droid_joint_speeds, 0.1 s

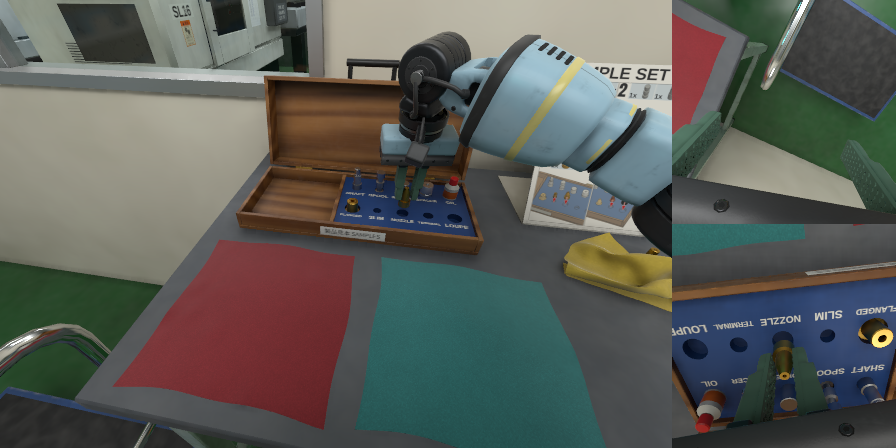R joints 131 24 -81 69 -96 98 -128, 661 -173 84, 12 -2 -99, 13 99 -1, 17. L joints 16 128 40 96 127 -99 29, 461 381 249, 0 0 -100, 0 100 0, 110. Torso joints 260. Base. Head -5 40. Camera 242 -8 370, 76 -7 -64, -9 -100 0

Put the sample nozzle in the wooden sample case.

[-0.05, -0.01, -0.02, -0.01, -0.03, -0.06, -0.01, 0.89, 0.00, 0.00, 0.00, 0.00, 0.00, 0.00, 0.00, 0.00, 0.000, 0.000, 0.000, 0.00, 0.00, 0.00]
